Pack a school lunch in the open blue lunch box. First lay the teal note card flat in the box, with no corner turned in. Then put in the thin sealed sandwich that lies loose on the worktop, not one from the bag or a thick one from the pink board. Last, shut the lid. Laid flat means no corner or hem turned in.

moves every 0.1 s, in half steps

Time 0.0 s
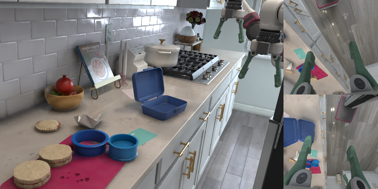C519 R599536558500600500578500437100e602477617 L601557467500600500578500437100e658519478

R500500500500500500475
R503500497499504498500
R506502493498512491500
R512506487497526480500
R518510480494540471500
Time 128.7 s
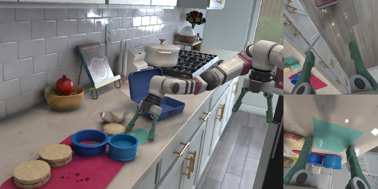C519 R509627497468585459579500439095e581581547 L602587467500600500578500437100e658550478

R498512499502500499460
R498514501502500499490
R496514501502500501460
R493516502502500501490
R493516502502502501490
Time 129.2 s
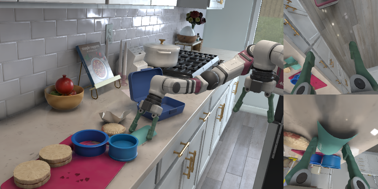C519 R509627497469586459580500440074e581580546 L602587467500600500578500437100e658550478

R493516502502502499490
R496516499502500499490 L494504498
R498516499502500501490
R498516499500500500490
R493516502500500500490
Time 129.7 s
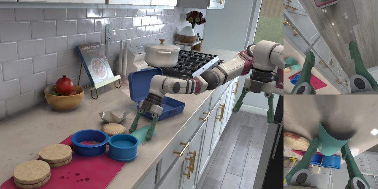C519 R510627496469586459580500439066e581580547 L602587467500600500578500437100e658550478

R493516504502500499490
R493516504502500499490
R493516502502500501490
R493518502500500500490
R493518502500502500490
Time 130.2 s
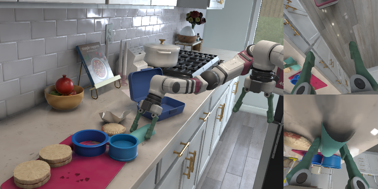C519 R509627497469585459580500440056e581580547 L602587467500600500578500437100e658550478

R493518502502502499490
R496518501502500499490
hold
R496518501
L494502498
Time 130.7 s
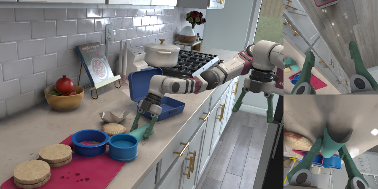C519 R509627497469586459580500439047e581580546 L602587467500600500578500437100e658550478

R498512501
R498502501
R498480506500502500500
R502450507 L498500499
R509432517498500501500
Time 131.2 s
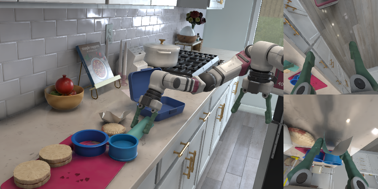C519 R509620498468586459579500439045e580582549 L601587466500600500578500437100e658550478

R516432532498500501500
R521448550500502500500
R524472568501504498500
R525490578501504496500
R526500583503504497500
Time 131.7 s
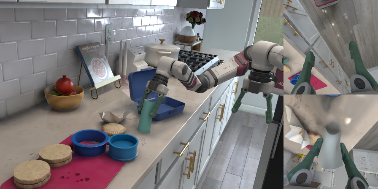C519 R515610514467586460577500436045e578590567 L601587467500600500578500437100e658550478

R529502586503504497500
R529502586503506497500
R529504584503506497500
R528504583503504497500
R527504585502504494500
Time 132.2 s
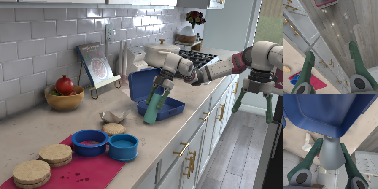C519 R523611537466587464574501432045e578591596 L601587467500600500578500437100e658550478

R527504585502504494500
R527502579503504497500
R525502572503504497500
R519502556
R513500535501502498500
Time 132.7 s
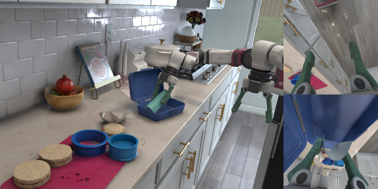C519 R529612555467588467571500430045e583568624 L601587467500600500578500437100e658550478

R507500519501502498500
hold
hold
R500500500
hold
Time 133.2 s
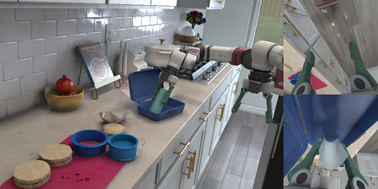C519 R530612557468589467571500429045e584562627 L601587466500600500578500437100e658550478

R503502503
R508506509
R511512514502500499500
R514516517
R516520517
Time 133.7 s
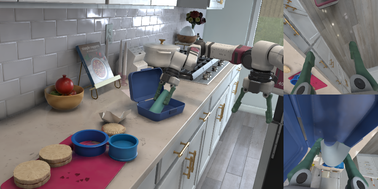C519 R532614560468589468571500429045e585557628 L601587467500600500578500437100e658550478

R516522515
R513522514
R511524512501500498500
R510526509
R508530509
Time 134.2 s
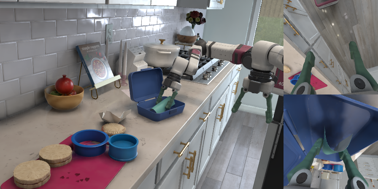C519 R536622563469590469571500429045e587557631 L601587467500600500578500437100e658550478

R506528508502500499500
R505522506
R504516501
hold
hold
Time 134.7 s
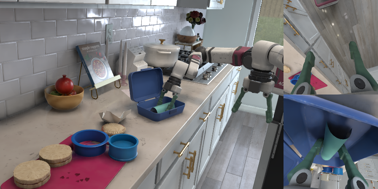C519 R537626564469590469571500429044e589567632 L601587467500600500578500437100e658550478

hold
R498500499
hold
hold
hold
R500500500500500500533
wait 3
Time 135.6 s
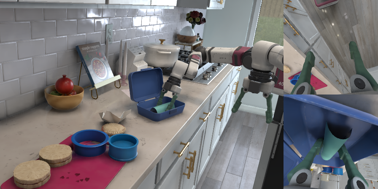C519 R537626564470590469571500429047e588566632 L601587467500600500578500437100e658550478

hold
hold
hold
hold
hold
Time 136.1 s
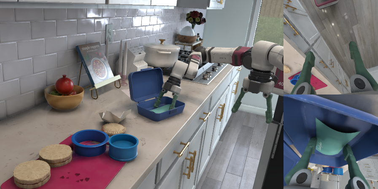C519 R537626564470590469571500429077e588566632 L601587467500600500578500437100e658550478

R502496501
R502488499
R499478498
R493470494
R486466485
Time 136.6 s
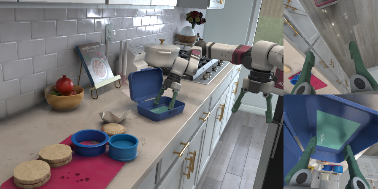C519 R536621563469590470571500429077e587558631 L601587467500600500578500437100e658550478

R478466477499500502500
R471468471
R468470468498500501500
R477478472
R486486483
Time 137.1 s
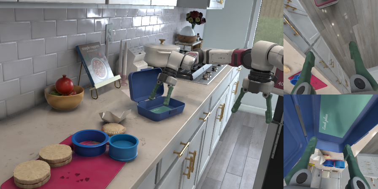C519 R529613556469590468571500429077e583568625 L601587467500600500578500437100e658550478

R494492492
R499496498
hold
hold
R497492495501494502460
